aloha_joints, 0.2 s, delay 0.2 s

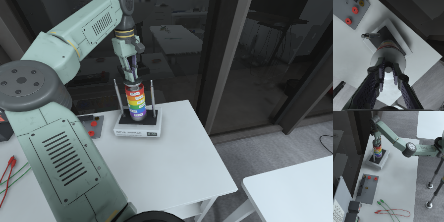R joints -38 116 83 67 67 105 109, 804 9 1062, 0 0 -100, 61 -79 0, 16. Torso joints 617. Base. Head -12 42. Camera 238 -17 1354, 73 -15 -67, -21 -98 0
[-0.668, 2.030, 1.457, 1.172, 1.176, 1.840, 1.899, 0.14, 0.617, 0.000, 0.000, 0.000, -0.210, 0.732]

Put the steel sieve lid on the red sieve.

[-0.685, 2.005, 1.465, 1.217, 1.188, 1.809, 1.882, 0.08, 0.617, 0.000, 0.000, 0.000, -0.209, 0.732]
